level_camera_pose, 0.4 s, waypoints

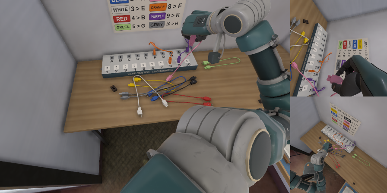R 182 318 472, 28 76 58, -89 -1 45, 9, tips 16 28 124, 16 59 125, 7 45 62, -10 44 55, -22 42 50. Base. Head -45 57. Camera 693, 0 84 54, 100 0 0
R545579368528576558411499545009t500500500i500500500m500500500r500500500l500500500 B500500500 E500500

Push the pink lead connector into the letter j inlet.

R554558360525573563407500537000t504527490i505475489m500500501l500501500
